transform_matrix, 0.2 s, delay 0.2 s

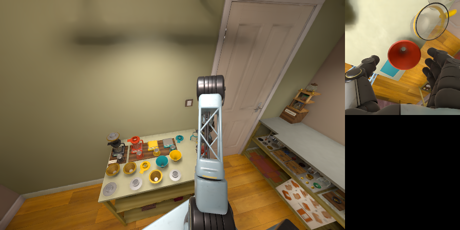R 520 -423 130, 1 -2 -100, 17 -99 2, 123, tips 0 -74 176, 30 72 178, 0 73 178, -30 72 178. Base. Camera 18 161 1000, 73 -38 -58, -46 -89 0
matrix: 0.985 0.171 0.006 0.520 0.172 -0.985 -0.017 -0.423 0.003 0.017 -1.000 0.130; gripper: 0.123; thumb: 0.000 -0.074 0.176; index: 0.030 0.072 0.178; middle: 0.000 0.073 0.178; ring: -0.030 0.072 0.178
base: 0.000 0.000 0.000

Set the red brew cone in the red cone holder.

matrix: 0.986 0.167 0.007 0.515 0.167 -0.986 -0.018 -0.429 0.004 0.019 -1.000 0.126; gripper: 0.124; middle: 0.000 0.072 0.178; ring: -0.030 0.071 0.178
